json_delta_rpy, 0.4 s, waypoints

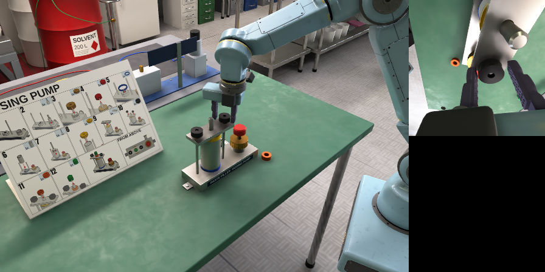R 548 95 179, 0 0 -100, 99 14 0, 41. Base. Camera 241 816 693, 38 -71 -59, -88 -48 0

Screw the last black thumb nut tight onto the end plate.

{"arm": {"position": {"x": 3.0, "y": -1.4, "z": -0.4}, "rotation": {"roll": 0.0, "pitch": 0.0, "yaw": 8.9}, "grip": 0.31}, "base": {"forward": 0.0, "left": -0.1, "turn_left": 0.0}}
